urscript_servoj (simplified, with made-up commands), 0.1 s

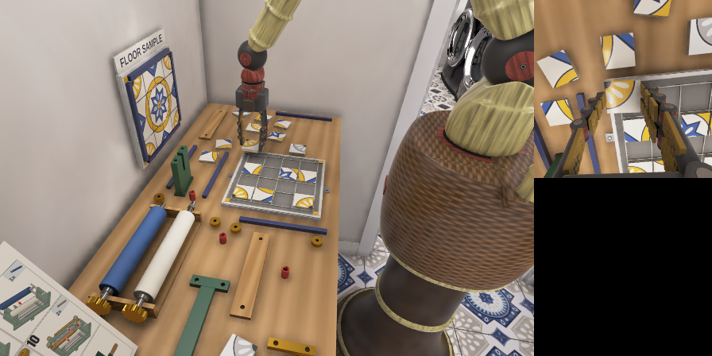R joints 7 35 31 82 -1 31 -102, 634 -73 68, 0 -1 -100, -99 -10 0, 54. Torso joints 366. Base. Camera 283 794 646, 25 -75 -62, -94 -34 3
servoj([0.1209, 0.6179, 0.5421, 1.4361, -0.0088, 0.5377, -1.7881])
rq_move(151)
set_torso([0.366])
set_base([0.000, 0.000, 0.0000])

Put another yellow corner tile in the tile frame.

servoj([0.0866, 0.5887, 0.5695, 1.4834, -0.0001, 0.5002, -1.8136])
rq_move(168)
set_base([0.000, 0.000, 0.0002])
